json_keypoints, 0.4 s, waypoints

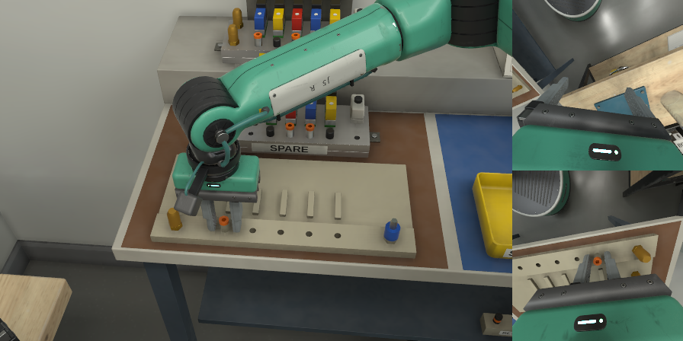R 614 -66 16, 0 0 -100, 82 57 0, 26. L 497 316 220, 0 0 -100, 0 100 0, 110. Base. Camera 226 255 636, 49 -50 -72, -75 -66 -5
{"right": {"points": [614.8, -65.9, 135.8, 595.3, -79.3, 15.9, 633.3, -52.7, 15.7]}, "left": {"points": [497.3, 316.4, 339.9, 497.1, 381.2, 219.8, 497.1, 251.2, 220.0]}, "base": [0.0, 0.0, 0.000]}

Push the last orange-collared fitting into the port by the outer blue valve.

{"right": {"points": [614.9, -66.3, 136.4, 605.9, -71.9, 16.4, 622.6, -60.1, 16.4]}, "left": {"points": [497.3, 316.3, 339.8, 497.2, 381.2, 219.7, 497.2, 251.2, 219.8]}}
